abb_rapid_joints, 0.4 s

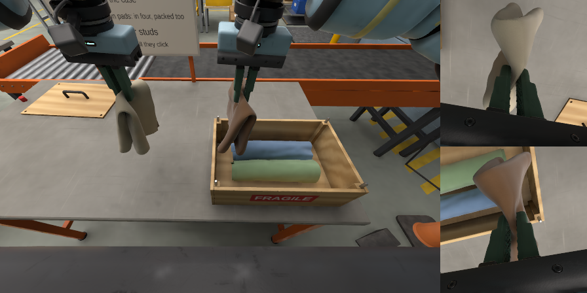R joints 133 20 -81 91 106 -100 76, 488 -45 275, -1 6 -100, 2 100 6, 9. L joints 141 40 -92 100 107 -103 60, 493 209 275, 0 7 -100, 1 100 7, 9. Torso joints 385. Base. Head 0 53. Camera 197 1 479, 60 0 -80, 0 -100 0
T_ROB_R: MoveAbsJ [133.2,19.6,-80.6,90.9,105.7,-100.4,75.5], vmax, fine, tool0;
T_ROB_R: g_MoveTo 9.3;
T_ROB_L: MoveAbsJ [141.4,40.1,-91.7,99.6,107.4,-103.0,59.9], vmax, fine, tool0;
T_ROB_L: g_MoveTo 8.9;
Set_torso [385.2];
Set_base [0.0,0.0,0.0];
Set_head [0.1,53.0];

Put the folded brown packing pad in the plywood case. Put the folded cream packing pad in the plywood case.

T_ROB_R: MoveAbsJ [133.3,19.7,-80.6,91.0,105.7,-100.4,75.6], vmax, fine, tool0;
T_ROB_R: g_MoveTo 6.4;
T_ROB_L: MoveAbsJ [141.4,40.1,-91.7,99.7,107.5,-102.9,59.9], vmax, fine, tool0;
T_ROB_L: g_MoveTo 5.9;
Set_base [-5.7,-64.4,0.0];
